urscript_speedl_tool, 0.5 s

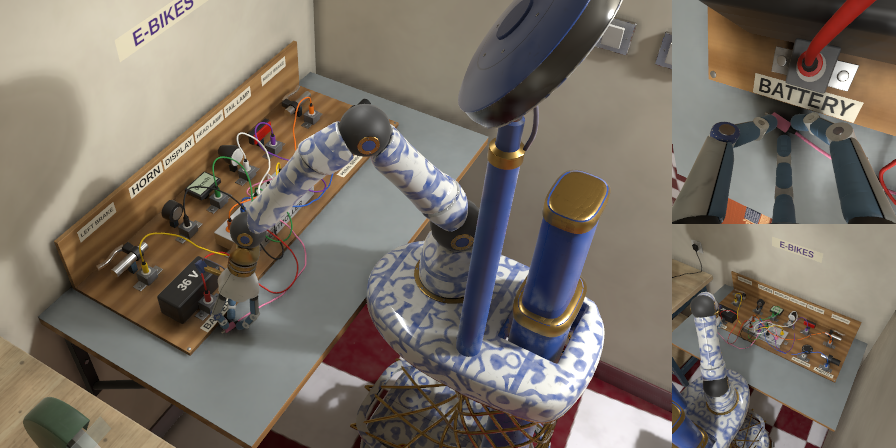R -244 1365 1022, -21 96 -18, 73 28 62, 20, tips 0 -18 146, 16 9 147, -16 9 147. Base. Camera 1387, -1 72 69, 100 1 0

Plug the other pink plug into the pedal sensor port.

speedl(in_tool([0.000, -0.013, 0.008, 0.00, 0.00, 0.00]), a=5)
rq_move(218)
set_thumb([0.000, 0.000, 0.000])
set_index([0.000, 0.000, 0.000])
set_middle([0.000, 0.000, 0.000])
set_base([0.000, 0.000, 0.000])
